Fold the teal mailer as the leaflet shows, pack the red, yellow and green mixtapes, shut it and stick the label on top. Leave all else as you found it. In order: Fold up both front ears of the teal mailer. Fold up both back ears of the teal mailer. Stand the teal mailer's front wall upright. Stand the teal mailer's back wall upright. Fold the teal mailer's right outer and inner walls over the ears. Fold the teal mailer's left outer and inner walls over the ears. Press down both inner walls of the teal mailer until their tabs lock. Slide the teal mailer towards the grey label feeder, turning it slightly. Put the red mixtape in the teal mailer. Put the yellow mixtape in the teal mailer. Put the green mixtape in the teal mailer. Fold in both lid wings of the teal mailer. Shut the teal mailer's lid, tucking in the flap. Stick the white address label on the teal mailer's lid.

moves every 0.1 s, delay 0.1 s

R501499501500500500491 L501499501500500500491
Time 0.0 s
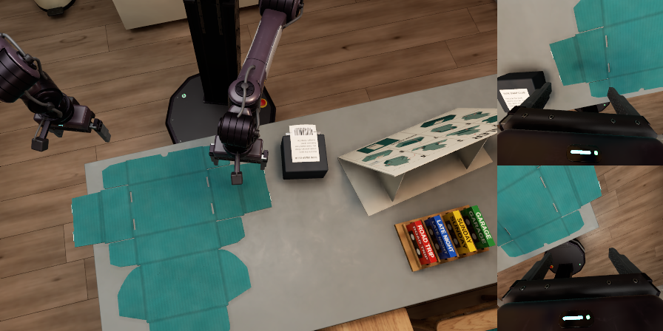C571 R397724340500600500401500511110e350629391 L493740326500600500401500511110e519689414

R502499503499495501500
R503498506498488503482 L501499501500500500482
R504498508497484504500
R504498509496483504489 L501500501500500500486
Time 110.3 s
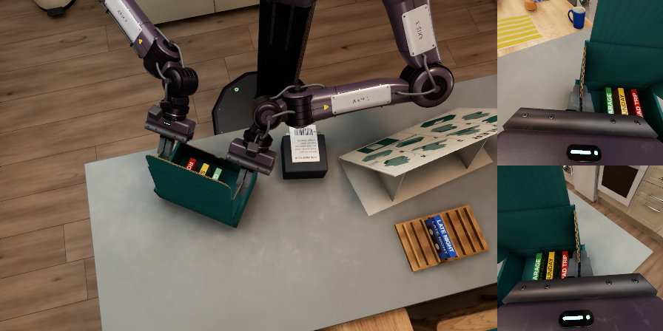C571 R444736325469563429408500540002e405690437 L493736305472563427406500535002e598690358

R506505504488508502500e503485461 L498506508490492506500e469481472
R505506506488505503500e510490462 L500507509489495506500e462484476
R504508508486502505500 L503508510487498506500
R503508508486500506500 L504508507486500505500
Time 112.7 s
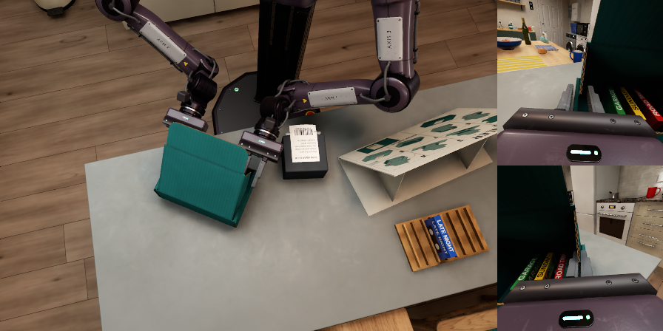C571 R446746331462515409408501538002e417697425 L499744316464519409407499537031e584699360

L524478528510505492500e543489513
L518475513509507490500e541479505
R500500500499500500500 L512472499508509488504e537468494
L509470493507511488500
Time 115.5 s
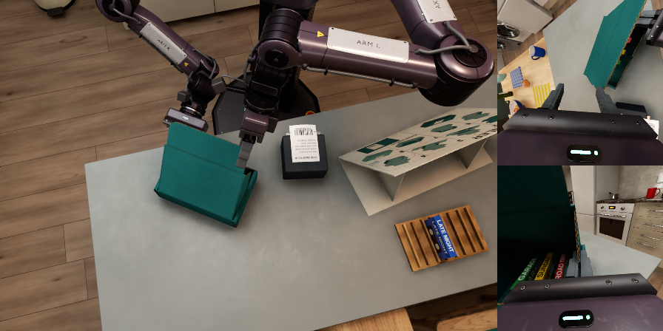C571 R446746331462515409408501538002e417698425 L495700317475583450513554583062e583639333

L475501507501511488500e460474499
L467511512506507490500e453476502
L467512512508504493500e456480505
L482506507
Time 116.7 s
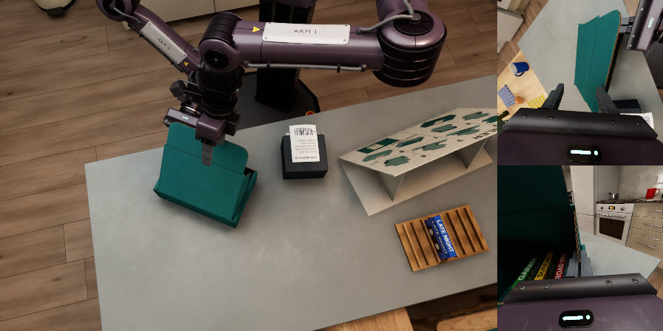C571 R446745331462514409408501539002e418698425 L479708321486593466535537586062e559625334

L504526508514500495500e489504501
L504524508514500495500
L503526506514501494500e485513500
L502526502512500495500e482509502
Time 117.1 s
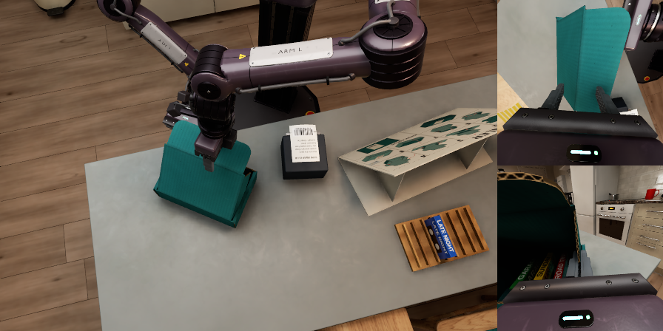C571 R446746332462514409408501539002e418698425 L480720324495599488537513592062e554627334

L500525498509500496500e481509503
L499521494505500498500
L498518492501500500493
L499513493496500502500
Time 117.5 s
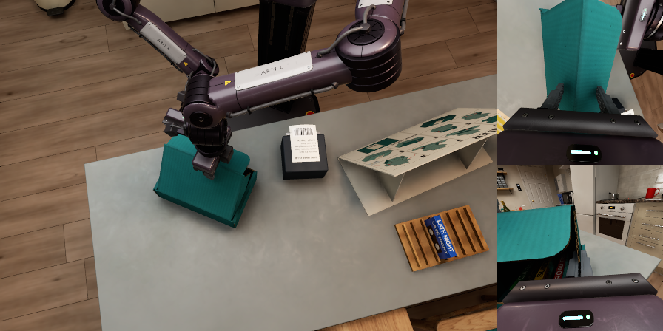C571 R446746331462515409408501539002e418698425 L479729322500600501538499593062e547631335

L500508495491500503490
L501506497488500504500
L500505496487500505500
L500503497491499504497
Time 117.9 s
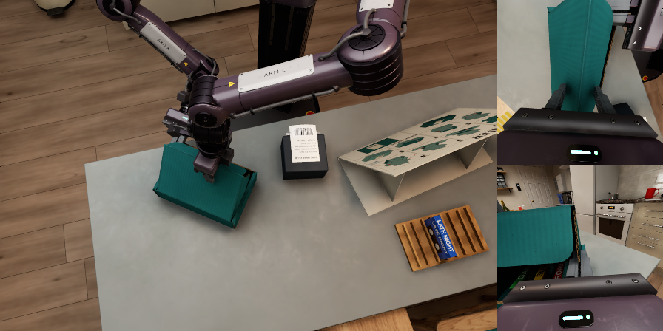C571 R446746331461515409408501539002e418698425 L478733320496599488538512592053e548632334

hold
hold
L501500500499500500495
hold
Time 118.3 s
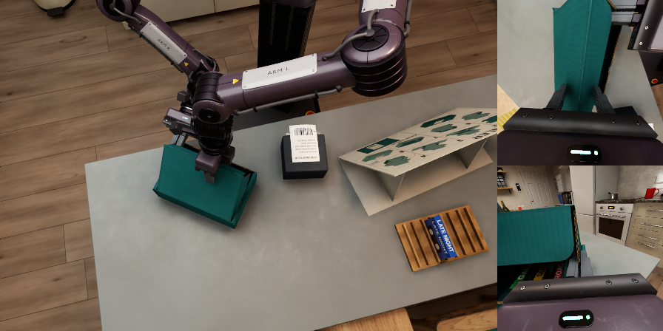C571 R446746331461515409408501539002e418698425 L478733319493598483537518591048e549632334

hold
hold
R502498501499500500516
hold
hold
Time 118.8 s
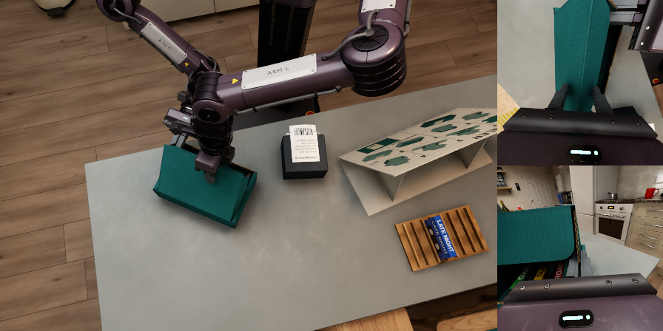C571 R446746331461515409408501540002e418698425 L478733319494598483537518591047e549632334

hold
hold
hold
R503500508
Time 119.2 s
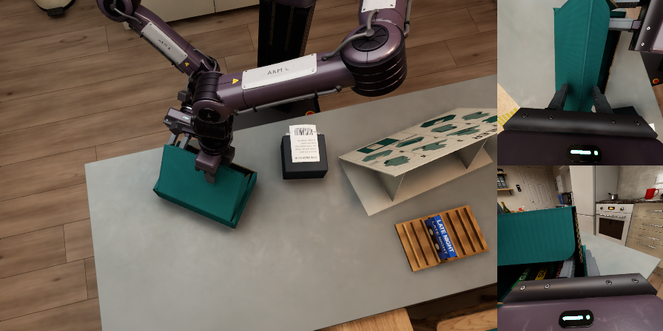C571 R446745331461514409408501539018e418698425 L478733319493598483537518591047e549632334

R510500525501500500500e503511525
R515499540502500500500e507519547 L501501501500500501497
R516498545502501500500e511518553 L501502502498501502500
R511497540504501499500e508510548 L502504503495502502496
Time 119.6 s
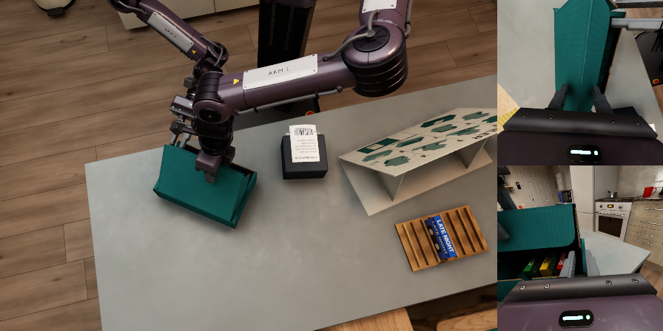C571 R451745344461516409408501539018e420703436 L478733319492598482537519591047e549632334

R499495530508500497500e494497538 L503508504491501503508
R488493520512500495500e482487529 L504512506488500505500
R485493512512500495500e481485521 L504512507488500505500
R491496505
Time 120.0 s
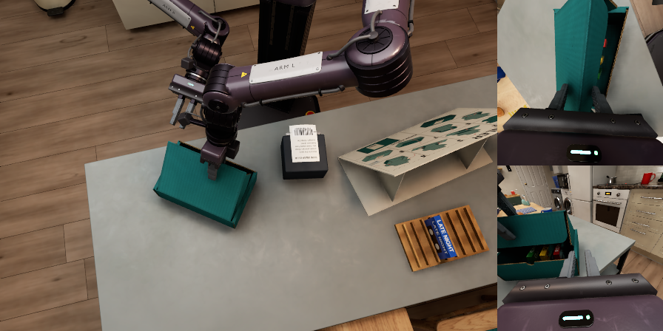C571 R449743356462531413408500540018e418702454 L479737322486594468537535586046e551633333

R498499501502500500500 L501502500
hold
hold
hold
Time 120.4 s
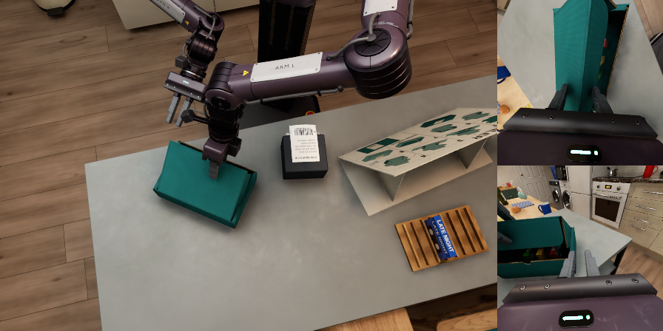C571 R447742356463535414408500540018e415700456 L479738322485593465537538585046e551634333

L501499500
hold
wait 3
R494497504505500498500e492492508 L501504502496500502500
R487494507511500495500e485484515 L502509503492500504500
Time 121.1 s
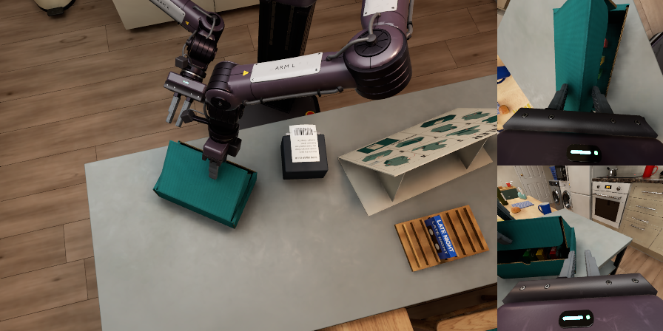C571 R447742356463535414408500540018e415700456 L479738322486593465537538585046e551634333

R484493508512500494500 L502513504489500505500
R484493507512499495500 L503514505488500505500
R485492506512499495500 L502513504489500505500
R486493507511500495500 L502512504490500504510
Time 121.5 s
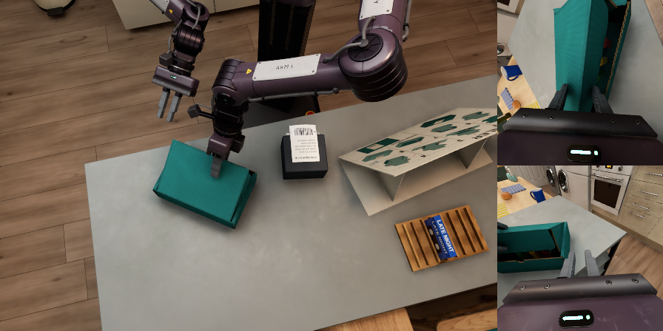C571 R441740359467552421408500539018e407691462 L480742324479585452534553578046e549638333

R492495505507500497500 L502509503493500503500
R498498502 L502505503498500501519
L503504504505500498500
L504505506511500496500
